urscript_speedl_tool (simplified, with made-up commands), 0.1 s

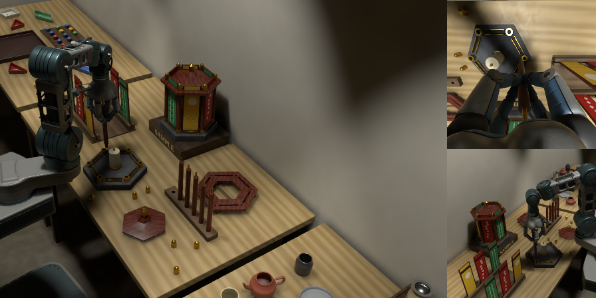R -359 1066 1566, 1 100 0, 16 0 99, 10, tips 0 -13 157, 15 0 157, 0 17 157, -14 0 156. Base. Camera 1269, 5 60 80, 100 -8 0

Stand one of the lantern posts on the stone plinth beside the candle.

speedl(in_tool([0.023, 0.006, 0.002, 0.00, 0.00, 0.00]), a=5)
rq_move(255)
set_thumb([0.000, -0.018, 0.019])
set_index([0.029, 0.005, 0.025])
set_middle([0.005, 0.034, 0.030])
set_ring([-0.034, 0.005, 0.029])
set_base([0.000, 0.000, 0.00])
